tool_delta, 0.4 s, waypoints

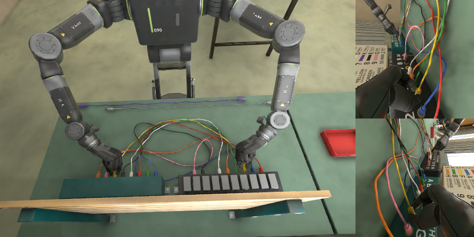R -283 748 181, 4 69 -72, 100 -1 5, 2, tips 15 35 125, 16 58 125, 6 45 63, -10 43 56, -22 42 51. L 250 744 203, -1 69 -72, 100 2 1, 0, tips 14 -37 124, 16 -59 125, 7 -45 63, -10 -43 56, -22 -42 51. Base. Camera 809, -3 87 50, 100 3 0

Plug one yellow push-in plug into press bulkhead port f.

R500500499500500500498t501512496i501489496m500500500r500500500l500500500 L500499498500500500500t504491497i501510497m500500500r499501500l500500500 B500500500
